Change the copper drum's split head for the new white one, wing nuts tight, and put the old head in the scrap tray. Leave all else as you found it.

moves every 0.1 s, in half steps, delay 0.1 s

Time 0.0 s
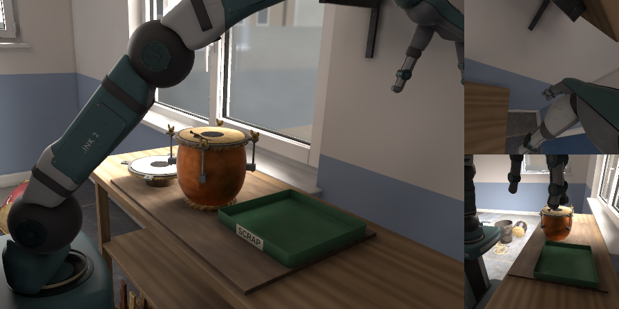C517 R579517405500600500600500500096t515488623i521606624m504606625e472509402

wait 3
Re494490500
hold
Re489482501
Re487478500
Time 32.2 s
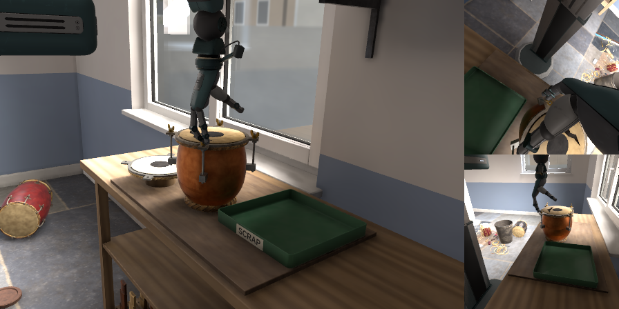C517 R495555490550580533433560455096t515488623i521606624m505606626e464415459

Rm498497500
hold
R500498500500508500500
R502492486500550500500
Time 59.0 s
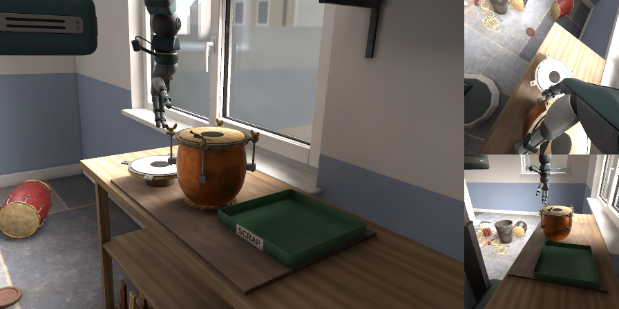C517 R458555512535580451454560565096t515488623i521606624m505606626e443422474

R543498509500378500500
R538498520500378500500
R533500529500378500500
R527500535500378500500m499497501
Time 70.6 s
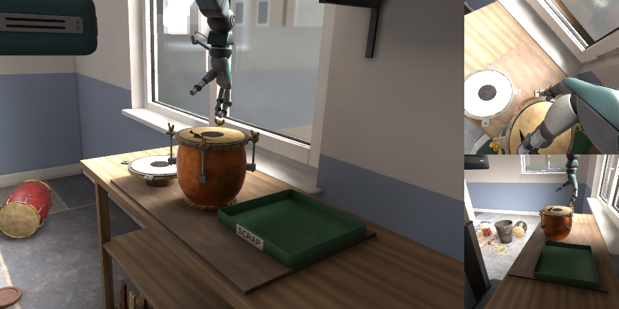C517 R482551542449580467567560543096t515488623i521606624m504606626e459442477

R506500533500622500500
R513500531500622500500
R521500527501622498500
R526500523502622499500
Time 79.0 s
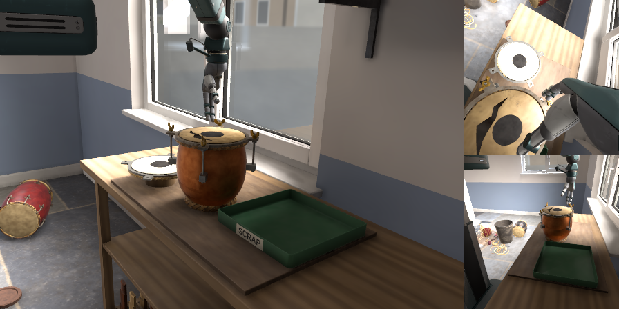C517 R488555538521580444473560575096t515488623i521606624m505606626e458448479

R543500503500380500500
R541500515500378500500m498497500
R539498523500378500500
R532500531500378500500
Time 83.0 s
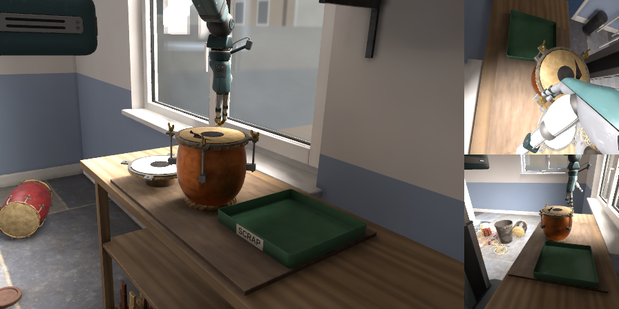C517 R495554556501580560499560420096t515488623i521606624m504606625e459449479

R478502518500378500500
R471500514500378500500m501500500
R465502510502378501500
R463500499502378499500m503497501
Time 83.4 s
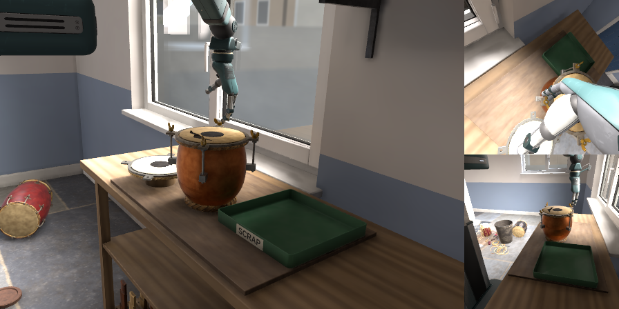C517 R489555558455580540558560445096t515488623i521606624m502609624e459454479

R464500487502378499500
R470500476502376501500m503495502
R476500470500378500500m503494502
R486500464500378500500m502493502
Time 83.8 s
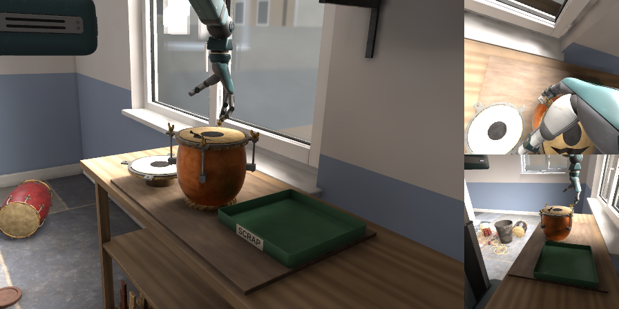C517 R481555554440580492579560511096t515488623i521606624m504610624e458454480

R493500460500376500500
R502500459500378500500m501494501
R510498459500378500500
R521498465500378500500m500495500
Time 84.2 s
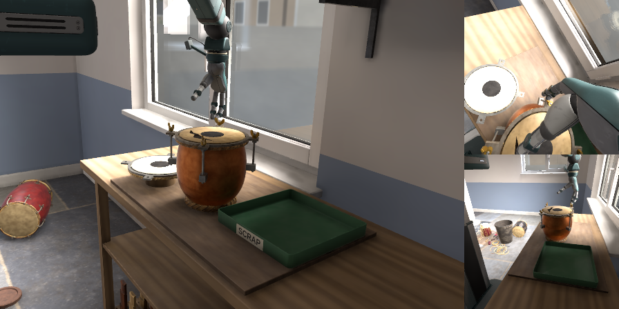C517 R482555543475580446533560573096t515488623i521606624m506606626e457449479

R529498467498378499500
R535500475498378499500m499496500
R541500483500380500500m498496501
R544500495500380500500
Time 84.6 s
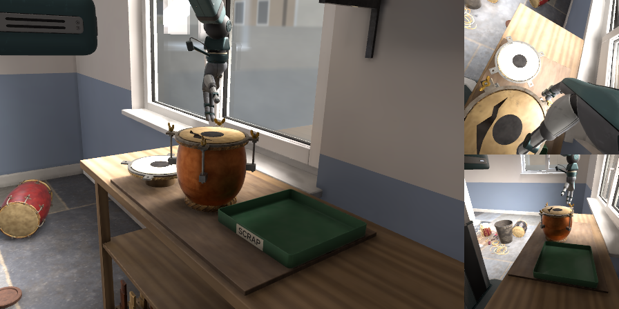C517 R488555538521580444473560575096t515488623i521606624m506605625e458448479

R545498503498378499500m498497501
R542498513500378500500m497497500
R539500523500378500500
R532500531500378500500
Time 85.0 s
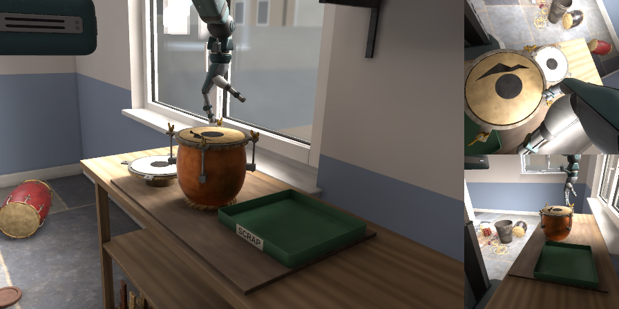C517 R498554540557580480425560526096t515488623i521606624m505606625e459448478

R524500537500380500500m499497501
R516500543500380500500
R508500542500386500500m499497501
R503500530502428499500
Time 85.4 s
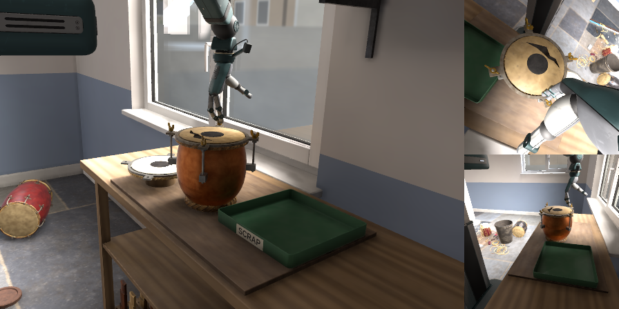C517 R503554549551580531432560458096t515488623i521606624m504607625e460452478

R500500513502472499500
R501500504
hold
Rm500496501
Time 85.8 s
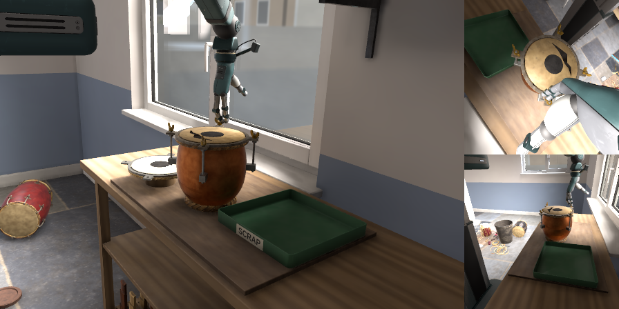C517 R503554553538580546449560438096t515488623i521606624m504607625e460453478

R500500500500510500500
R504494487500552500500
R508486473501596498500
R505482464502618499500
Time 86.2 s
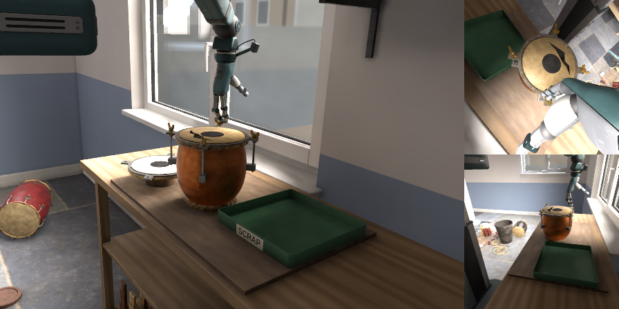C517 R504554551544580540441560446096t515488623i521606624m504606626e460453478

R497482461500624500500
R488486463500624500500
R481490467500624500500m500501499
R473494471500622500500m500503499
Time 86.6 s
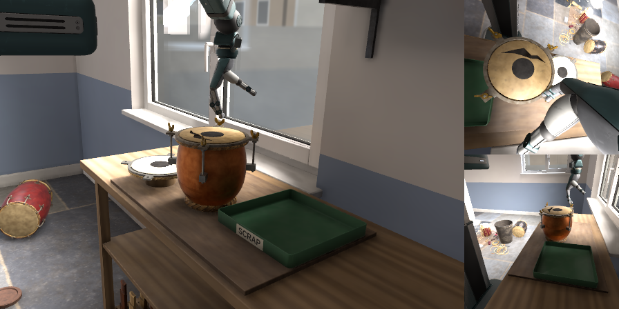C517 R504551542560580492421560510096t515488623i521606624m504603626e461448477

R468498475500622500500
R465500483500622500500
R463500491500622500500
R461500498500622500500
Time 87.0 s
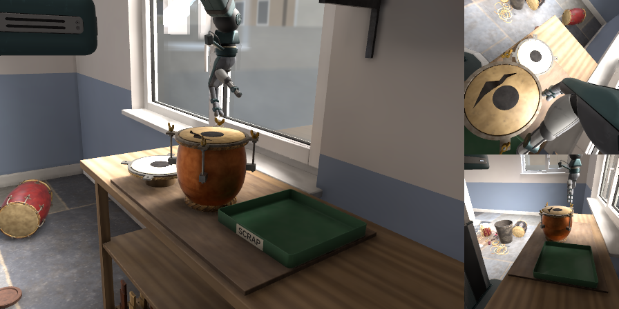C517 R496550535532580449458560568096t515488623i521606624m504606625e461445477

R462500507500622500500
R466500517500622500500
R468500522500622500500
R475500528500622500500
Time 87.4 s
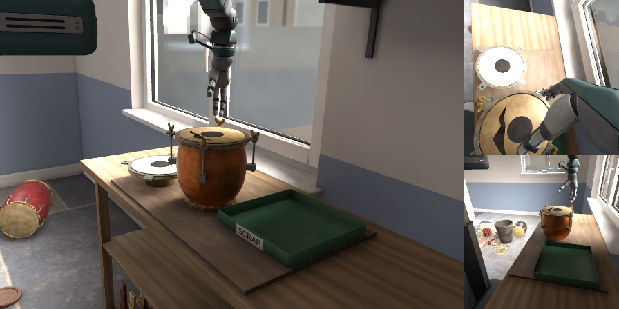C517 R487550536480580443526560576096t515488623i521606624m504606625e460442476

R482500532500622500500
R491500535500622500500
R498500535500622500500
R506500533500622500500
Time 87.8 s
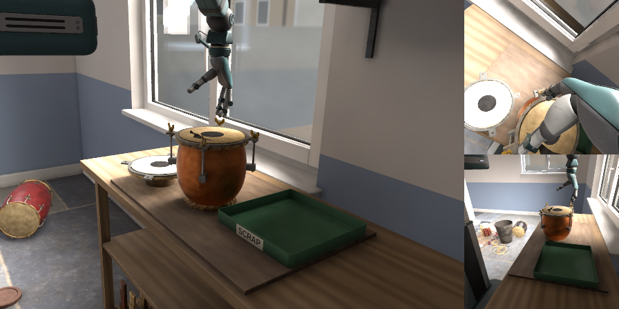C517 R481550545442580486578560519096t515488623i521606624m504606625e458442477

R513500533500622500500
R520500529500622500500
R525500522500622500500
R531498514502622499500
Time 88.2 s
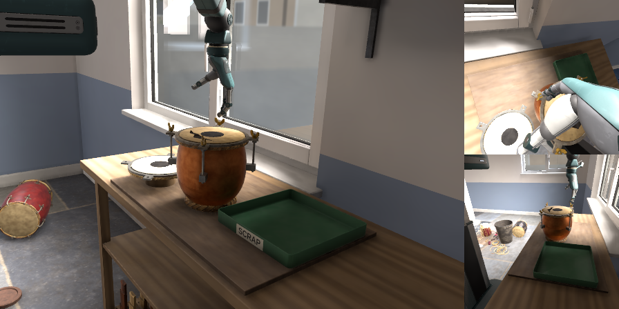C517 R484550553448580530569560459096t515488623i521606624m504606625e458443478

R535500509502622499500
R537510501500622500500
R533522495499606502500
R516524501500526500500
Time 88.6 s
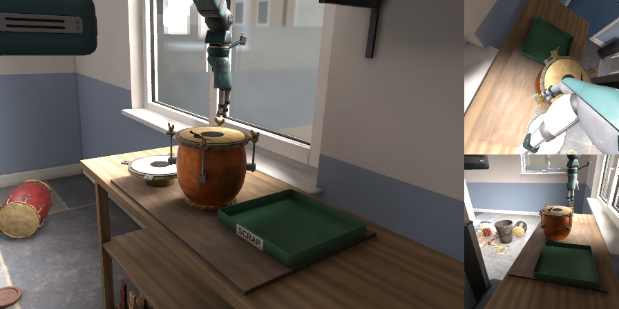C517 R492551556491580560512561421096t515488623i521606624m504606625e458446478

R499516510500440500500
R486508517500394500500
R480502519500386500500
R473500515500384500500
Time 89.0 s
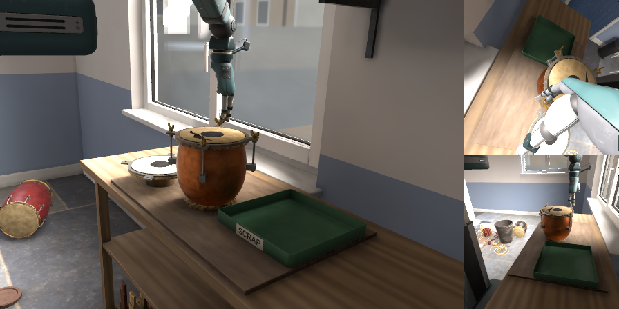C517 R493554558479580556528560425096t515488623i521606624m503607625e459451479

R467500511502384501500m502498501
R466502502502384499500m503497501
R465500491502384499500
R469500480500382500500m503495501
